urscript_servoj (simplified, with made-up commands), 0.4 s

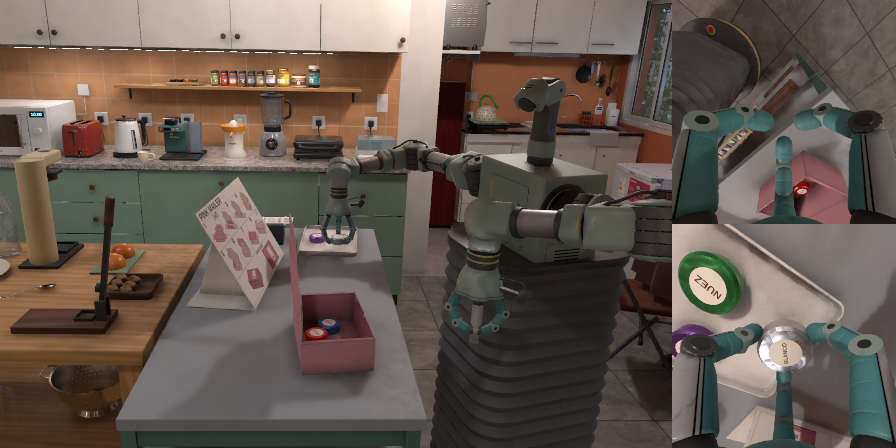R joints 66 88 -74 95 -122 99 85, 361 -576 50, 0 0 -100, 31 95 0, 51, tips 0 -33 146, 29 17 146, -29 17 146. L joints 127 64 -125 133 -108 95 93, 349 302 151, 0 0 -100, 53 85 0, 23, tips 0 20 133, 17 -10 133, -17 -10 133. Torso joints 393. Base. Camera 895 1152 693, -28 -91 -31, -96 28 2
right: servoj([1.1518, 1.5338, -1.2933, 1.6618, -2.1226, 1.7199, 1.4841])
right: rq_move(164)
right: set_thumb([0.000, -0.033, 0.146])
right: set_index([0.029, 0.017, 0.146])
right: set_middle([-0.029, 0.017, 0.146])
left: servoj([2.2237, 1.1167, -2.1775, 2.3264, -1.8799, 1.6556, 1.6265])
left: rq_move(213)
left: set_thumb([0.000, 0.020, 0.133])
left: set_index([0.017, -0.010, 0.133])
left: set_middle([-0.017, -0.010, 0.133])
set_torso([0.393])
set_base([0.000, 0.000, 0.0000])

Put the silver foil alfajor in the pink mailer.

right: servoj([1.2742, 1.4478, -1.1968, 1.8594, -2.2600, 2.0317, 1.4911])
right: rq_move(191)
right: set_thumb([0.000, -0.018, 0.141])
right: set_index([0.011, 0.007, 0.139])
right: set_middle([-0.011, 0.006, 0.139])
left: servoj([2.2231, 1.1164, -2.1777, 2.3251, -1.8798, 1.6551, 1.6257])
left: set_thumb([0.000, 0.021, 0.133])
left: set_index([0.018, -0.011, 0.133])
left: set_middle([-0.017, -0.010, 0.132])
set_base([0.000, 0.000, 0.0001])
